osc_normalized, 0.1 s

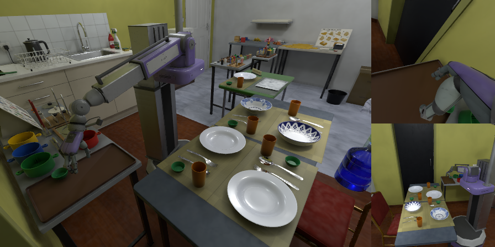R -13 -767 76, 1 0 -100, 29 -96 0, 75, tips 15 2 122, 24 92 122, 7 93 123, -9 31 79, -18 32 70. Base. Camera 647 -1054 609, -41 74 -53, 89 46 -3

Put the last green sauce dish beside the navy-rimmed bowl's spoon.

[-0.123, -0.078, 0.008, 0.000, 0.000, 0.000, -0.63, 0.000, 0.000, 0.000, 0.000, 0.000, 0.000, 0.000, 0.000, 0.000, 0.000, 0.000, 0.000, 0.000, 0.000, 0.000, 0.000, 0.000, 0.000]
